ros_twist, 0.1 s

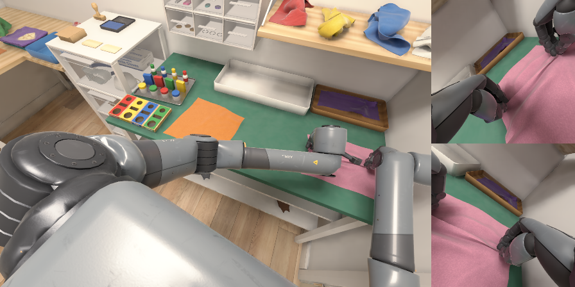R 648 -273 23, 4 0 -100, 100 -1 4, 0, tips 16 48 120, 24 55 124, 6 55 125, -13 50 121. L 619 -94 18, 2 -1 -100, -100 1 -2, 0, tips 17 -49 120, 25 -59 124, 6 -57 124, -13 -54 121. Base. Camera 111 37 611, 48 29 -83, 52 -85 0

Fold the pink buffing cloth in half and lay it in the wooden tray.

right_twist: {linear: {x: 0.001, y: 0.003, z: 0.043}, angular: {x: 0.00, y: 0.00, z: 0.00}}
right_gripper: {position: 0.000}
right_thumb: {thumb_x: 0.000, thumb_y: 0.000, thumb_z: 0.000}
right_index: {index_x: 0.000, index_y: 0.000, index_z: 0.000}
right_middle: {middle_x: 0.000, middle_y: 0.000, middle_z: 0.000}
right_ring: {ring_x: 0.000, ring_y: 0.000, ring_z: 0.000}
left_twist: {linear: {x: -0.005, y: -0.004, z: 0.043}, angular: {x: 0.00, y: 0.00, z: 0.00}}
left_gripper: {position: 0.000}
left_thumb: {thumb_x: 0.000, thumb_y: 0.000, thumb_z: 0.000}
left_index: {index_x: 0.000, index_y: 0.000, index_z: 0.000}
left_middle: {middle_x: 0.000, middle_y: 0.000, middle_z: 0.000}
left_ring: {ring_x: 0.000, ring_y: 0.000, ring_z: 0.000}
cmd_vel: {linear: {x: 0.000, y: 0.000}, angular: {z: 0.00}}
